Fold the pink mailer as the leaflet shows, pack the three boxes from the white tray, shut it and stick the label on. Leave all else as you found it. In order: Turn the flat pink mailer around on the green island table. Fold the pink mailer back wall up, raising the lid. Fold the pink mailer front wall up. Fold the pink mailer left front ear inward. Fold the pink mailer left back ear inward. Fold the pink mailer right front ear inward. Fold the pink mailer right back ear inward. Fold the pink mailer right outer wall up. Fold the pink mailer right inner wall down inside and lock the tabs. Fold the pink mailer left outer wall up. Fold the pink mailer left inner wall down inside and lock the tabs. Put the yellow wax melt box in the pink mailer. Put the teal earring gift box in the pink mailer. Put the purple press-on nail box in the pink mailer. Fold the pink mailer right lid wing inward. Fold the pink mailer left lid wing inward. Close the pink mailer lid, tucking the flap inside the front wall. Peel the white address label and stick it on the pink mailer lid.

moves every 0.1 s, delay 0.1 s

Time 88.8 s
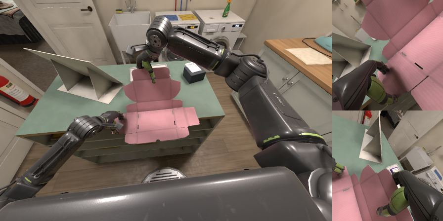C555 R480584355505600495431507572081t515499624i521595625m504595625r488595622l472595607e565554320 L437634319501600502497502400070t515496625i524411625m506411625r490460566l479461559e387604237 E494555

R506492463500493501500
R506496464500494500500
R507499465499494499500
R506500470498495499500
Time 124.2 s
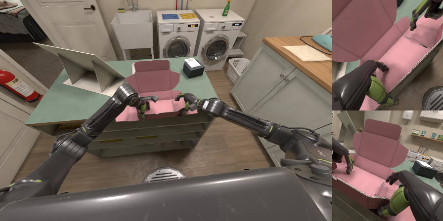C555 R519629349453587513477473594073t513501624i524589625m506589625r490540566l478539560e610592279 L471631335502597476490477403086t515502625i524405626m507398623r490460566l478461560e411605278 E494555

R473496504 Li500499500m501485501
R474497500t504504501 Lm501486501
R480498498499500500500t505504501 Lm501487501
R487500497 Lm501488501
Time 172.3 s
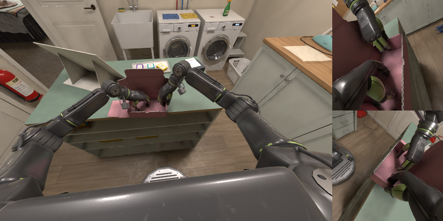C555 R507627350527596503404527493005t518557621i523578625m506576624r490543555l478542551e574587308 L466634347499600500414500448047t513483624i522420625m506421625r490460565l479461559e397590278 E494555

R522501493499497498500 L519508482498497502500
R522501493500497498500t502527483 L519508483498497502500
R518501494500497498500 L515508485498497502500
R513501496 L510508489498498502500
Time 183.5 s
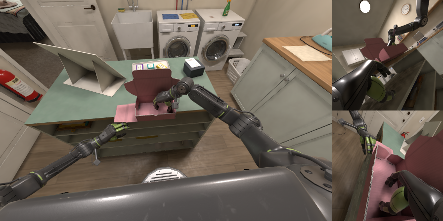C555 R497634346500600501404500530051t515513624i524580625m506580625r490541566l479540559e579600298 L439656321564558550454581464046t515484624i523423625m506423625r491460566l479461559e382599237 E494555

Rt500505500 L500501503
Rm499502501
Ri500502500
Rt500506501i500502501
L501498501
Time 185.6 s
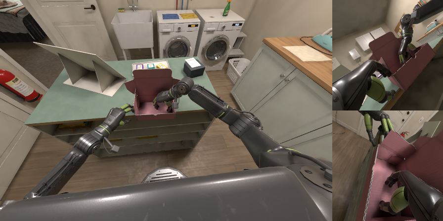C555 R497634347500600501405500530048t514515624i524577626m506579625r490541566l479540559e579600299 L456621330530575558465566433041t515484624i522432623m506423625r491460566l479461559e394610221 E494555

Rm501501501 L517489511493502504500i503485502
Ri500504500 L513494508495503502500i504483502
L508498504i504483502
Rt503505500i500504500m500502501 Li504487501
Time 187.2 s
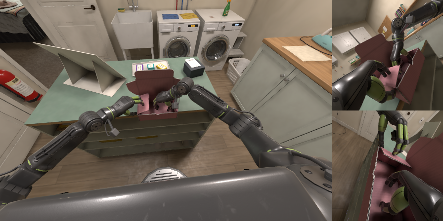C555 R497634346501600501404500529051t514514624i524580625m506580625r490541566l479540559e579600298 L465620337538585536437553443046t515484624i524423626m506423625r491460566l479461559e382595248 E494555

L503502510496516504500
L502502509496516505500
Ri499501500m500501501 L503502508496517505500
L503503507496517505500
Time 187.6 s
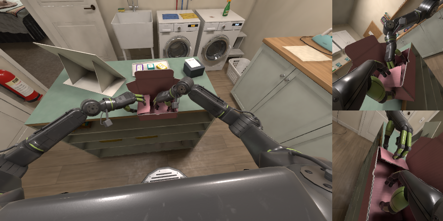C555 R497634347501600501404500529051t514514625i524580626m506580625r490541566l479540559e578600298 L465621340539589524423546456046t515484624i524423625m506423625r491460566l479461559e382590259 E494555

Rt506506500 L503504507497517506500
L503505507497517507500i500499500
L503506507497516507500
Rm500501501 L502508506497514508500m501499500
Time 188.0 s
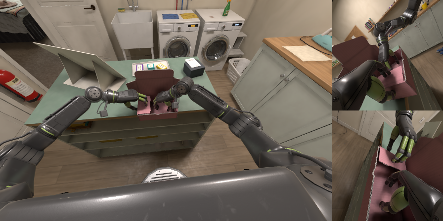C555 R497634346501600501404501529051t514514625i524580625m506580625r490541566l479540559e578600298 L466623342535593510410537475046t515484624i524423626m506423625r491460566l479461559e389590270 E494555

Rt507506499i499500500 L501508505498511508500
L501507504499508507500
L501505502499504505500
Rm500501501 L500502501
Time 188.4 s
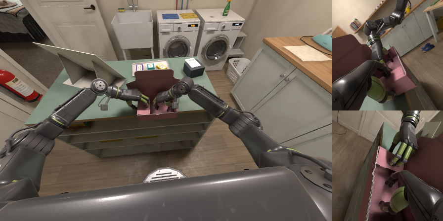C555 R496634346500600501404500529049t517516624i524580625m506580625r490541566l479540559e578600298 L466626343527596504405527486047t515484624i524423626m507422625r491460566l479461559e393589276 E494555

Lm500501501
Rt502503500
Lm499502501
Rt500501501
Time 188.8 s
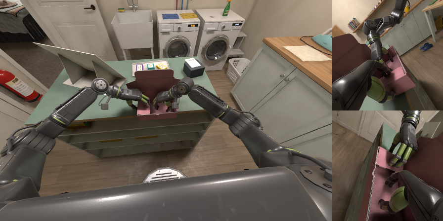C555 R496635346500600501404500529047t519517624i523579625m506579625r490541566l479540559e578600298 L466626343527596504405527486047t515484624i524422626m507422626r491460566l479461559e393589276 E494555

Rt499501501 L500501500500500501500t500495500i500505500m499501500
Rt498500501 L499501500499500502500
Rt498499501i500500501m501501501 L499502501499500503500t500495500i500505500
R503515497t497498501 L499502501499500504500t501495499i499503499m500505498
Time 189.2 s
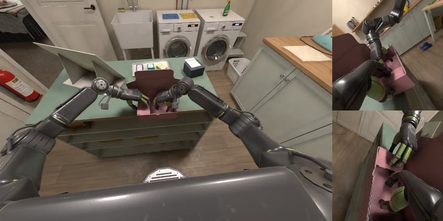C555 R496634346500600501405500530047t519518624i523579625m506579625r490541566l479540559e578600298 L466626343524597503404525486043t515481624i524424626m506422626r491460566l479461559e393588277 E494555

Rt496498501 L498502501500500505500t501495499i499504499m500506498r500500498l500500499
Rt496497501 L497503501500500505500t500495499i499506499m500507499l500500498
Rt495497501i501500500 L497503501499500505500
Rt495496500 L497503501499500506500r499499498
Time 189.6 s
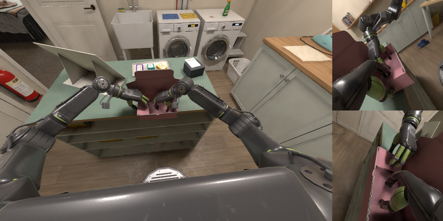C555 R496634346500600500405500530046t518518625i523579626m506579626r490541566l479540559e578600298 L464627343516599503402516486034t515476623i524427625m506426625r491460564l479461558e393587278 E494555

Rt494495500 L497502501499500506500t500497500
L497502501499500506500t500497500i500504500m500504499
Rt493494500i501501500m500502501 L498502501499499506500t500497500
L498502501499500505500t500497499i499505499m500504499
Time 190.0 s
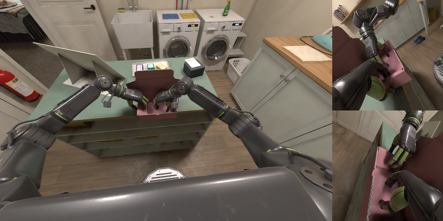C555 R496634346500600500405500530047t518517625i524579626m506579625r490541566l479540559e578600298 L463628343508600501401508486030t515473623i524429625m506427625r490459563l478461557e394585280 E494555

Rt492494500 L499501501500500503500i499505499m500505499
Rt492493500 Lt500498500
Rt491493500m501503501
R500500500500500500500 L500500500500500500500
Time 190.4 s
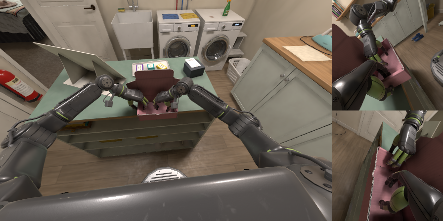C555 R496634346500600500405500530047t517516624i524579626m506579625r490541566l479540559e578600298 L463629343506600501401506486026t516471623i523430625m506429625r490459563l478461557e394585281 E494555

Rt491492499i500501499 Lt500499500i500504500m500503500
Rt499498499 L500499500t500498500m500503500
Rt505503500i499500500m500501500 Lt500496499i500503500m500503500l500500499
Rm499500500 Lt500494498i499504499m500504499r500500499
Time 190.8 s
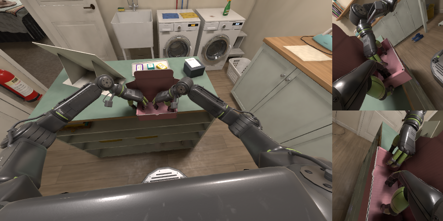C555 R496634346500600500405500531054t512511624i524580625m507581626r490541566l479540559e578600297 L463629343506600501401506486023t515470623i524433625m507432625r490459563l478461557e394584280 E494555

R502502498t504504501 Lt500493498i499505499m500505499
R504508497499499499500t502502500 L501498498t501492498i499506499
R505515496499499498500t502507500i500497500m500496500r500500499l500500499 L500498497500500501500t501491498m499505499r500500499l501499499
R505516495t503511499i500495500m500494499r500500497l500500497 L499499498499500503500t501490498i500506499m499505499
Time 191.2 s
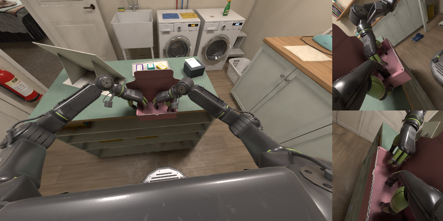C555 R496634346500600501405500530053t513513624i524580625m506581625r490541566l479540559e579600297 L463629342505600501401505486019t515469623i523435625m506434625r490459562l478460556e394585280 E494555

R505516496498500498500t502512499m500493499 L499500500499500504500t502489497i500506498m500506498
Rr500500497 L500501501499500504500t502489497i500507498m500507498r500500499l500500499
Rt502509500m500499500r500500497l501501498 L499501500t502487496i499508498m500508498
Rt502506500i500494500m500501501l501501498 Lt502486496i499508498r500499499
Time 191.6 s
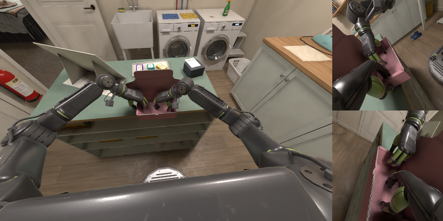C555 R496635346500600500405500530048t513515624i524582626m506575624r490541562l479540556e578600298 L462629343501600500401501486017t515467623i524436625m506435625r490459561l478460555e394584282 E494555

Rt502504500i500495499m500502500r500500497l500500498 L499501500500500501500t503484495i499509498m499508497r500499499
R503516496t502503500i500496500m500503500r500501498l500500499 Lm499509497l501500499
Rt502502500r500501500 Lt503483494i499510497r500500499
Rr500500502l500500502 L499500500t503481493m500510496
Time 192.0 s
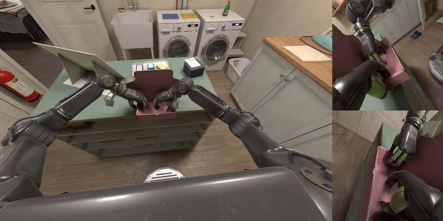C555 R497635346500600500405500530050t513515624i524582625m506577625r491541560l479540554e578600298 L462629343500600500401500486017t515467623i524436625m506435625r490458560l479460554e395584282 E494555

R503515496t502501500i500497500 L499498500t503480493i498511497r500500499
Rr499500502l500499503 L499495499
Rr499500502 L499492499t503478491i498513496m499512495r500499499l500499499
Rt502503501 L500490500t504476490i498514495m499513495
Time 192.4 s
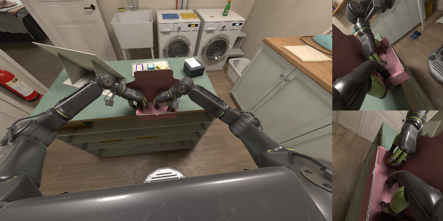C555 R496635346500600500405500530050t513514623i524581625m506577624r490541563l478539557e578600298 L462628342500600500401500486015t515466623i524436625m507435625r490458559l479460554e394583281 E494555

R504514496t502504501i499496501 L500490501t504476490i498516495m499514495r500499499
Rr500500499l501500499 L500491501t504475489m499515494r500500499l500500499
Lt504473489i498517495
Rt502503500 L500492501t504471487i497517494m499516493r500500499
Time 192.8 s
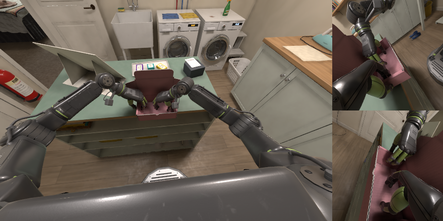C555 R496634346500600500404500530050t513514624i524581625m506578625r490541563l479539557e578600297 L462628342500600500401500486014t516466624i524437626m506436625r490458558l478459553e394583281 E494555

Ri500497500 Lt504470487i497518494m499517493
Rt502502500 Lt504469486i497519493m499518493
Rr500500501l500500501 Lt505468485i498518493m499517493r500499499l500499499
Lt505468484i498517493m499515493
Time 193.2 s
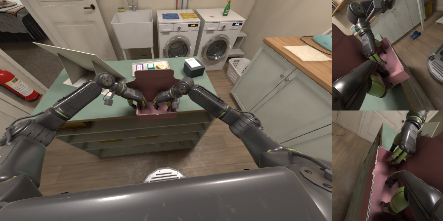C555 R497634346499600500405499530051t513513624i524580625m506578625r490541563l479539557e579600297 L462627342500600500401500486004t516462623i523443624m506442624r490458557l478459552e394583281 E494555

Lt505468483i497515494m500514493
Rt502504500
L502497500t505466482i496515493m500514493r499500499
Rr500500499l500500499 L502500500
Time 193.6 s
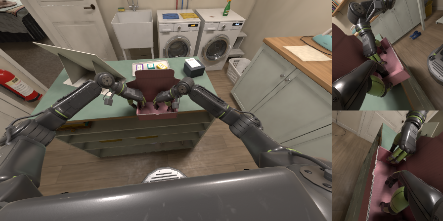C555 R497634346499600500405499530051t513514624i524581625m506578625r490541563l479539557e579600297 L462628342500600500401500486004t516462623i522444624m507443624r490457556l478458551e394583281 E494555

L502503500
L502505500
Rt502504500 L502506500
L502510500
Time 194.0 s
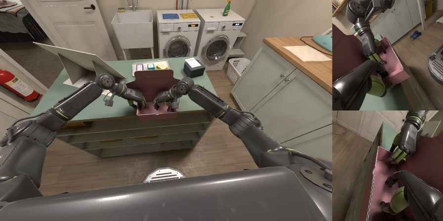C555 R497635346500600500405500530050t513514624i524581625m506578625r490540562l478539557e579600298 L462629343500600501401500486003t515462623i521444624m507443624r489457556l478458551e395584282 E494555

L502514500t505467482i500515494
L502516500
L502518500
L502519499
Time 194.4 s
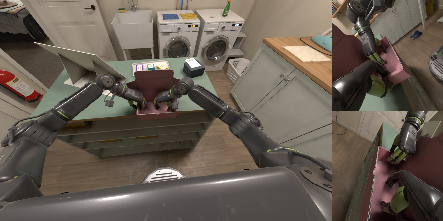C555 R497635347500600501405500530050t512515624i523581625m506578625r490540562l478539557e579600299 L462629344501600502401501486003t516463623i525445624m507444623r489457556l478458551e395584282 E494555

hold
hold
R503513497 L502515499
R505512498 L503512499
R509510500 L507508502
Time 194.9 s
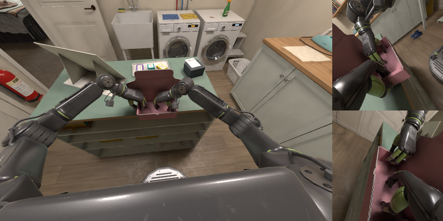C555 R497635347500600500405500530050t512515624i523582625m506578625r490540562l478539557e579600298 L462629344501600502401501486003t516463623i525445624m507444623r489457556l478458551e395584282 E494555

R513509503t502502500 L512504505
R520508507 L519502508
R526507510t501501500 L525500511m498514493
R530507513r500500501 L529500513
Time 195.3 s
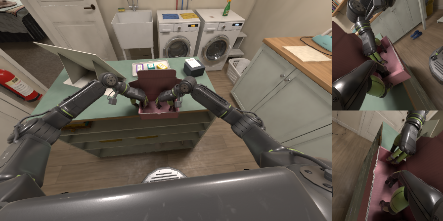C555 R502634348500600499405500530049t515516624i524582625m506578625r490540562l478539557e583599297 L467629346500600501401500486004t516463623i525445624m507443624r489457556l478458551e401584286 E494555

R531507514500499498500t499500500l501500501 L530500514
R531507514i499497500 L530500513
R532507514r500500501 L530500513500499500500
R532507515l500500501 L530500514e526495516
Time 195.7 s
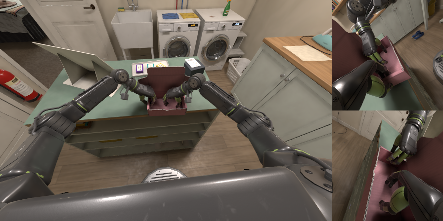C555 R515634355500600500404500529049t516515624i524581625m506578625r490540564l479539557e588596296 L480629353500600500401500486004t515463623i525445624m505443624r489457556l478458551e411584293 E494555

R532507515t499500501m500501501r500500501 L530500515t505467483m500516491
R532507515 L530500515
R531507514 L529500514
R528508512 L526500512
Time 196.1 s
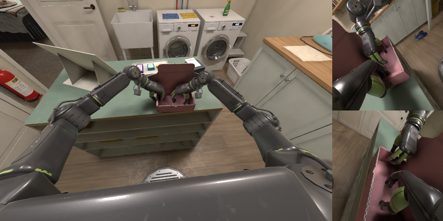C555 R527634362501600500404501529049t517515624i524581625m506578625r490540564l478539558e591594296 L492629359500600500401500486004t515463623i525446624m504443624r489457556l478458551e424582299 E494555

R524508511 L522500510
R519508507 L517500507
R513508504 L511500504
R508508501 L506500501t506466483i495514493
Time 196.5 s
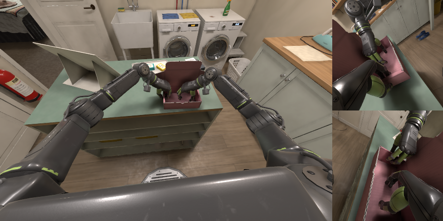C555 R534634366501600500404501529049t517516624i524580625m506578625r490540564l478539558e592592296 L499629363500600500401500486004t515463623i525446624m504443624r489457556l478458551e432580302 E494555

hold
R503508499 L501500499
hold
Lt505474489i498511495m501513493
R503504498 Lt502491497i499504498m501504498
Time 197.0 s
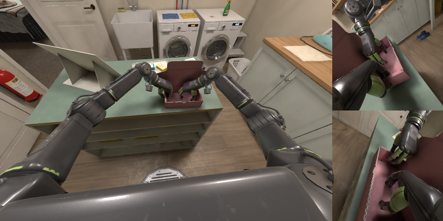C555 R535634366501600500404501529049t517515624i524580625m506578625r490540564l478539558e592592297 L500629363500600500401500486004t514463623i523445624m504443624r489457556l478458551e432580302 E494555

R503498498 Lt500501500i500499500m500499500
R502489499 Lt500503500i500497500m499497500
R500478499t499499500i500499500m500501500r500500502l500500501 Lt500505500i500495500m499495500
R499470498 Lt501514500i501484500m500484500r500501502l501502503
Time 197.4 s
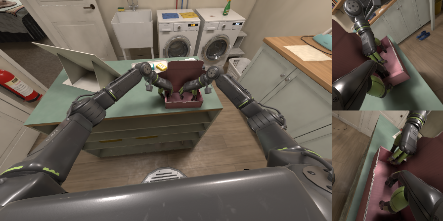C555 R535630365502600499404502529049t515515625i524579625m506579625r490540565l478539558e592590296 L500629363500600500401500486010t514467624i523442624m503440624r489457556l478458551e432580301 E494555

R499469497 Lt501514500i500486501m502486501r500502506l500501503
R499470499 L498495498t501509501m502492501r500501504l500501504
R499474499 L499490499m502499501
R499480499 L499483499r500500502l501502503
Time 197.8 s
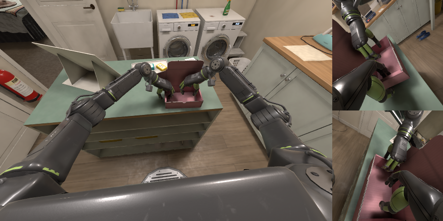C555 R536619365502600500404502529049t515515625i524579625m506579625r490540566l478539559e594586298 L500628363500600500401500485036t515479624i523429625m505427625r490459561l478460555e431579301 E494555

R499486499 L500477499t500499500l501502503
L499474498l501501503
L499474498r500500502
L499481499r500500502
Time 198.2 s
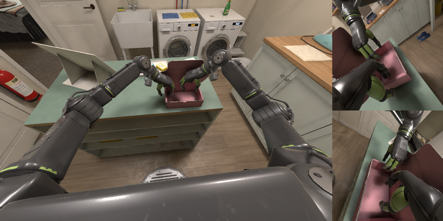C555 R535615365502600500404502529049t515515625i524579625m506579625r490540566l478539559e594585299 L500618362500600500401500485035t515478624i523429625m506428626r490459563l478461558e430575302 E494555

R499499499 L499487499r500500502l501500501
R499499499500499500500 L499493498r500500502
hold
L499499499r500501501
